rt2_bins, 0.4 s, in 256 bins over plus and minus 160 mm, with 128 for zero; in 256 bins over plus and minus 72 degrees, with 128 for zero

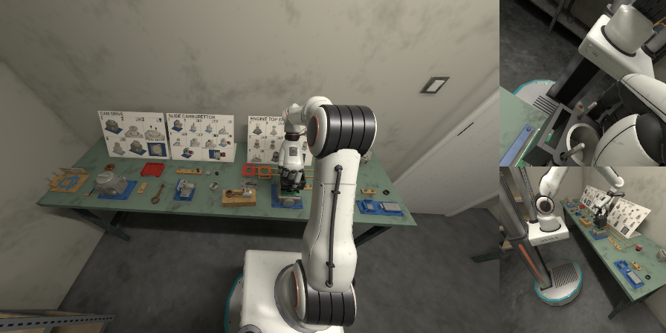R 518 -20 977, 0 -3 -100, -100 1 0, 64, tips 21 9 177, 21 123 178, 9 64 88, -15 61 80, -31 60 72. Base. Head 3 49. Camera 20 160 1634, 65 3 -76, 5 -100 0

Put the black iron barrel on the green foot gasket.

0 128 128 110 128 128 128 164 128 128 128 128 128 128 128 128 128 128 128 128 128 128 128 128 128 128 128 128
